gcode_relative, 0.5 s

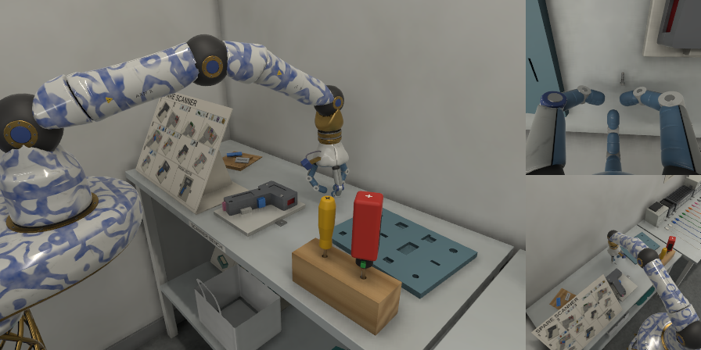R 677 -173 839, 4 -4 -100, 49 87 -2, 24, tips 0 -22 133, 16 9 133, -16 9 133. Base. Camera -13 -743 1303, 57 71 -42, 77 -64 -5

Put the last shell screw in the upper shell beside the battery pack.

G91 G1 X-8.4 Y8.1 Z-5.0 A1.8 B0.7 C0.5 S17.9
M100 (thumb) 0.0 1.7 -0.4
M100 (index) -0.8 -0.2 -0.6
M100 (middle) 0.6 -0.5 -0.6
